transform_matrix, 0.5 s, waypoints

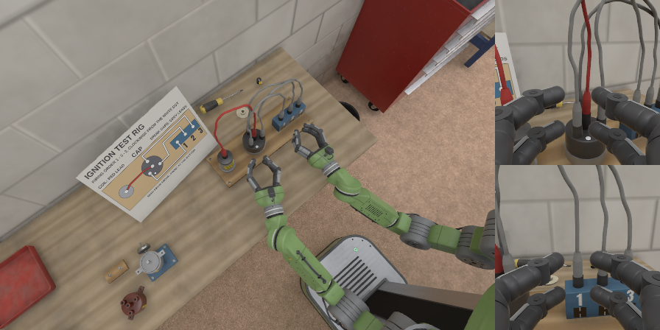R 673 -60 144, 100 -7 2, -7 -100 0, 23, tips 18 -19 147, 18 19 147, -18 19 147, -18 -20 146. L 666 137 182, 92 -40 1, -40 -92 -3, 23, tips 19 20 147, 18 -20 147, -18 -19 147, -18 19 147. Base. Camera 436 348 1099, 26 -18 -95, -62 -78 -2
right matrix: -0.024 -0.071 0.997 0.673 -0.002 -0.998 -0.071 -0.060 1.000 -0.004 0.024 0.144; gripper: 0.023; thumb: 0.018 -0.019 0.147; index: 0.018 0.019 0.147; middle: -0.018 0.019 0.147; ring: -0.018 -0.020 0.146
left matrix: -0.018 -0.401 0.916 0.666 -0.024 -0.916 -0.401 0.137 1.000 -0.029 0.007 0.182; gripper: 0.023; thumb: 0.019 0.020 0.147; index: 0.018 -0.020 0.147; middle: -0.018 -0.019 0.147; ring: -0.018 0.019 0.147
base: 0.000 0.000 0.000

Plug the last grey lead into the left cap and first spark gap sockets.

right matrix: -0.017 -0.073 0.997 0.679 -0.012 -0.997 -0.073 -0.060 1.000 -0.013 0.016 0.133; gripper: 0.022; thumb: 0.018 -0.020 0.147; index: 0.018 0.020 0.147; middle: -0.018 0.020 0.146; ring: -0.018 -0.019 0.146
left matrix: -0.018 -0.403 0.915 0.671 -0.022 -0.915 -0.403 0.136 1.000 -0.028 0.007 0.173; gripper: 0.024; index: 0.018 -0.020 0.146
